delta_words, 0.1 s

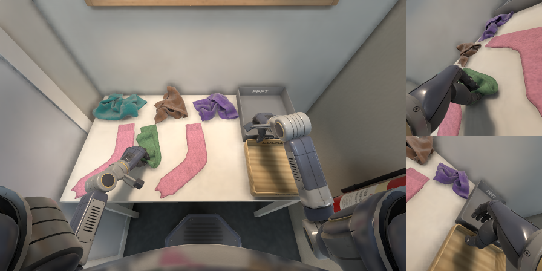R 218 565 365, 0 100 0, -1 0 100, 50, tips 15 14 125, 21 79 126, 4 79 125, -13 80 122, -27 82 110. L -255 682 300, 8 96 27, -28 28 -92, 5, tips 15 -33 126, 21 -52 126, 4 -53 126, -13 -48 122, -28 -49 109. Base. Head 0 58. Camera 1508, 0 85 53, 100 0 0

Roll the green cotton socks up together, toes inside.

R up 1 near 1 close 1t500500500i500500500m500500500r500500500l500500500 L right 4 up 5 near 18 tipnear 3 ccw 2 close 5t502476492i499509496m501507496r500501499l500500500 B500500500
